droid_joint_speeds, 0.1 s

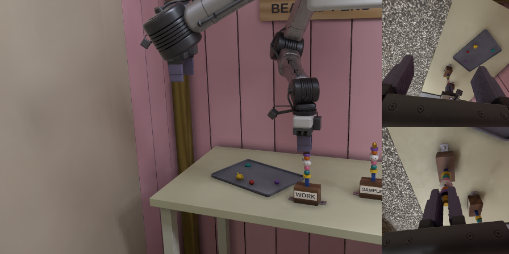R joints 27 28 -111 115 16 -80 -69, 106 -78 180, 0 0 -100, -9 -100 0, 12. L joints 61 18 -79 102 63 -96 79, 449 8 421, 0 0 -100, 0 -100 0, 94. Torso joints 689. Base. Camera 23 1317 665, 29 -92 -28, -96 -28 -6

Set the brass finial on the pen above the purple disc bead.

[-0.38, 0.11, 0.40, 0.04, -0.23, -0.18, 0.90, 0.90, 0.00, 0.00, 0.00, 0.01, 0.00, 0.00, 0.01, 0.00, -0.001, 0.000, 0.000, 0.00]
